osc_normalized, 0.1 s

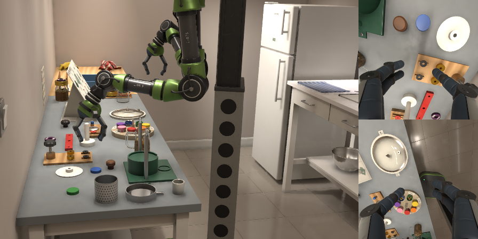R 276 -417 263, 0 0 -100, -98 -18 0, 56, tips 0 -37 145, 12 36 147, -12 36 146. L 415 232 104, -1 -1 -100, 87 49 -1, 57, tips 0 38 145, 12 -37 146, -12 -37 146. Base. Camera -129 1826 665, 12 -95 -28, -99 -13 3

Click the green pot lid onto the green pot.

[0.000, 0.000, 0.000, 0.000, 0.000, 0.000, 0.11, 0.000, 0.000, 0.000, 0.000, 0.000, 0.000, 0.000, 0.000, 0.000, -0.013, 0.164, 0.001, -0.001, 0.000, 0.075, 0.09, 0.000, 0.000, 0.000, 0.000, 0.000, 0.000, 0.000, 0.000, 0.000, 0.000, 0.000, 0.000]
